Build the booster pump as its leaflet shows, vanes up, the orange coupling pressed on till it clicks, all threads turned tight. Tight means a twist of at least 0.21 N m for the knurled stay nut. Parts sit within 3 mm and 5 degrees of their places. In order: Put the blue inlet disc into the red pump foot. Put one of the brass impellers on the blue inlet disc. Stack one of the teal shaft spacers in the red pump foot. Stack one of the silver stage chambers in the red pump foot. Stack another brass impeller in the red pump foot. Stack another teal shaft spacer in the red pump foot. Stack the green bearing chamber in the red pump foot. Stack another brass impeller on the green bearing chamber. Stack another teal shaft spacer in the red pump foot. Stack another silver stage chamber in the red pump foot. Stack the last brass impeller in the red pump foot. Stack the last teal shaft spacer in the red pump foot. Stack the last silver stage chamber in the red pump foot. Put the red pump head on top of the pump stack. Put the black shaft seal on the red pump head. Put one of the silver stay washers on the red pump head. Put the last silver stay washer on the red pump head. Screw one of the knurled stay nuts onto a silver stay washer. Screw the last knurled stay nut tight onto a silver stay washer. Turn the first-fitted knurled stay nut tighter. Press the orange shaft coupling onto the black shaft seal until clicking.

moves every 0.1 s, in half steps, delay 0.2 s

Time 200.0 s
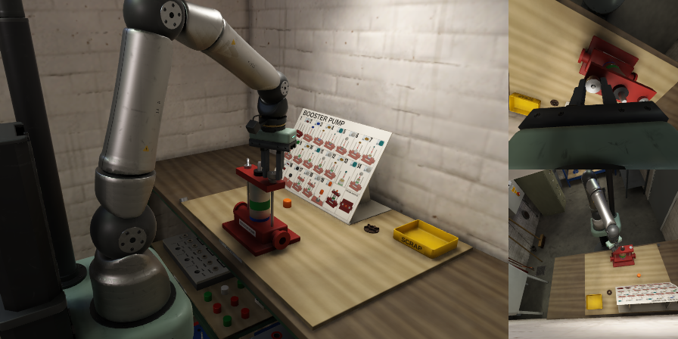C520 R510597489500600500413500549027e458498427

hold
hold
hold
R500500500500492500500
R500500500500454500500
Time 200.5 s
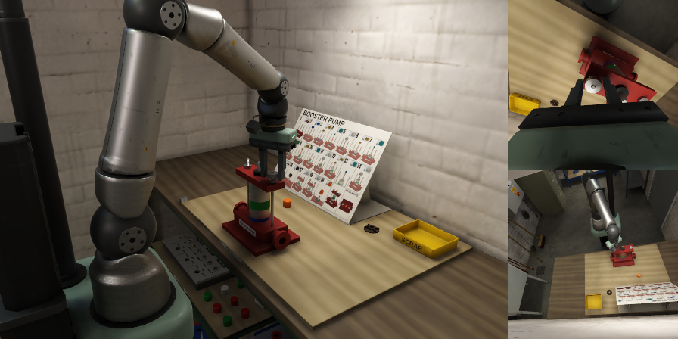C520 R511597489500600500413500549038e458498427

R500500500500414500500e509500492
R500500500500396500500
R500500500500392500500
R498500500500392500500
